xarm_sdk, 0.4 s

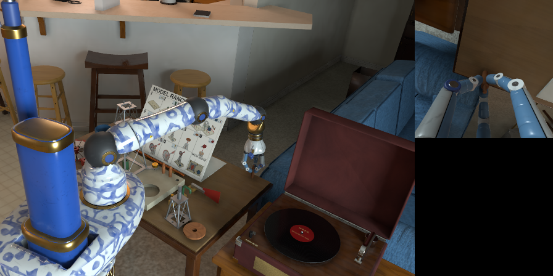R 607 -358 55, -2 -10 -99, 41 91 -10, 8, tips 0 -10 146, 12 7 146, -11 6 146. Base. Camera -779 -643 1009, 81 30 -51, 39 -92 8
arm.set_servo_cartesian([607.3, -358.0, 55.3, -174.0, 1.3, 156.1])
arm.set_gripper_position(50)
arm.move_thumb(0.0, -10.1, 145.9)
arm.move_index(11.9, 6.6, 145.9)
arm.move_middle(-11.3, 6.2, 146.0)
base.move(0.0, 0.0, 0.0)

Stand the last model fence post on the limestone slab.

arm.set_servo_cartesian([604.3, -355.6, 72.5, -174.0, 1.3, 156.1])
arm.set_gripper_position(0)
arm.move_thumb(0.0, -0.4, 140.8)
arm.move_index(-1.0, -0.2, 138.0)
arm.move_middle(1.6, -0.6, 138.1)
base.move(-0.1, 0.1, 0.0)
